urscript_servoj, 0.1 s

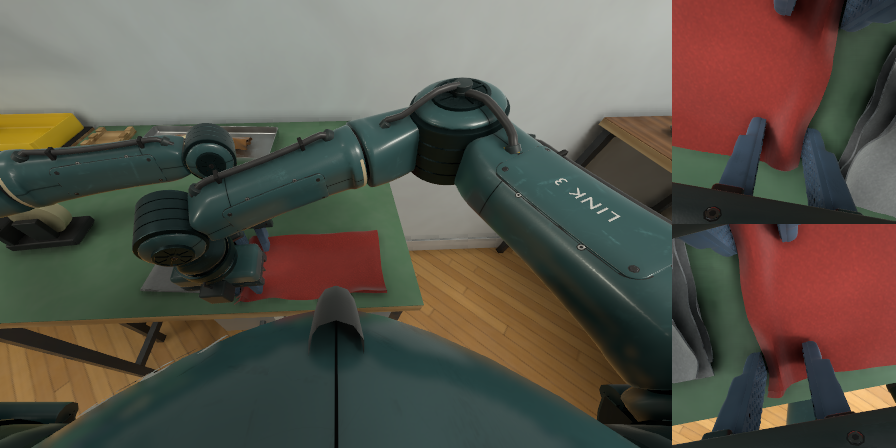R joints 94 -17 -100 93 86 -84 107, 293 157 835, 16 -4 -99, 6 -100 5, 30. L joints 84 48 -90 118 87 -86 -107, 384 161 833, -4 -5 -100, -6 100 -4, 30. Torso joints 307. Base. Head 0 50. Camera 106 0 1230, 64 0 -77, 0 -100 0
servoj([1.6410, -0.3009, -1.7477, 1.6219, 1.4935, -1.4609, 1.8643]) # right
rq_move(185) # right
servoj([1.4589, 0.8367, -1.5787, 2.0530, 1.5151, -1.4952, -1.8698]) # left
rq_move(186) # left
set_torso([0.307])
set_base([0.000, 0.000, 0.0000])
set_head([0.0008, 0.8719])

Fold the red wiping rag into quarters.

servoj([1.6388, -0.2957, -1.7548, 1.6245, 1.4948, -1.4640, 1.8651]) # right
rq_move(199) # right
servoj([1.4507, 0.8264, -1.5790, 2.0413, 1.5191, -1.4887, -1.8723]) # left
rq_move(200) # left
set_base([0.000, 0.000, 0.0001])
set_head([0.0029, 0.8717])
